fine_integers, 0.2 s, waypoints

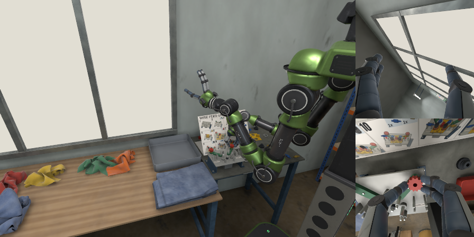R 515 -22 110, -1 -1 -100, -39 -92 2, 23, tips 0 -21 145, 12 20 146, -12 19 146. L 560 327 630, 77 16 62, 60 13 -79, 126, tips 0 75 145, 12 -74 147, -12 -74 147. Base. Camera -203 973 924, 73 -52 -45, -58 -81 -1
51479,-2188,11010,30644,-6238,-101,2304,0,-2102,14510,1151,1961,14587,-1152,1862,14555,55984,32657,63039,-7582,6139,-12608,12610,0,7515,14545,1151,-7403,14656,-1152,-7403,14656,0,0,0

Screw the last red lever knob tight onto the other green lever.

51501,-2149,11042,27966,-14254,47,803,0,-1602,14410,1151,1561,14487,-1151,1562,14555,56052,32611,63025,-7560,6160,-12595,12610,0,7519,14542,1152,-7410,14652,-1151,-7410,14652,3,-6,-2
